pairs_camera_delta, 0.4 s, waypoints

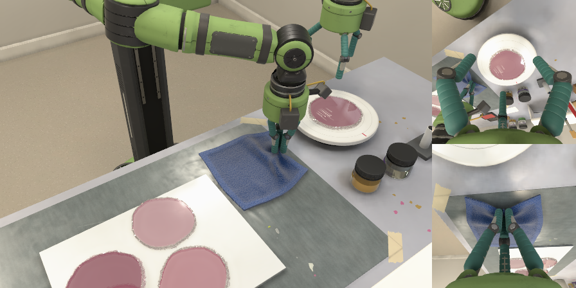R 132 5 836, 0 74 68, 87 33 -37, 7. L 255 -178 884, 0 73 68, 84 -37 40, 102. Camera 1451, 0 -74 -68

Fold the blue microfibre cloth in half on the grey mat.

R: position x=-6 y=-13 z=-18 rotation rx=+0.1 ry=-0.5 rz=-0.3 grip=-3 | L: position x=+0 y=-1 z=+0
